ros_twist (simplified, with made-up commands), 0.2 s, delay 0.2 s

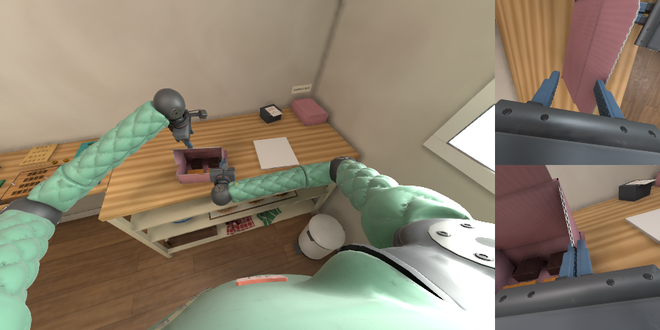R 697 -47 102, 97 -18 -13, -19 -98 -1, 2. L 718 75 256, 34 -6 -94, -93 17 -34, 57. Base. Head -15 49. Camera 139 -20 713, 63 -17 -76, -26 -97 0

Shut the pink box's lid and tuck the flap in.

right_twist: {linear: {x: -0.002, y: 0.001, z: 0.002}, angular: {x: 0.00, y: 0.00, z: 0.00}}
right_gripper: {position: 0.000}
left_twist: {linear: {x: -0.006, y: -0.001, z: -0.114}, angular: {x: 0.00, y: 0.00, z: 0.00}}
left_gripper: {position: 0.057}
cmd_vel: {linear: {x: 0.000, y: 0.000}, angular: {z: 0.00}}
head: {pan: 0.00, tilt: 0.00}
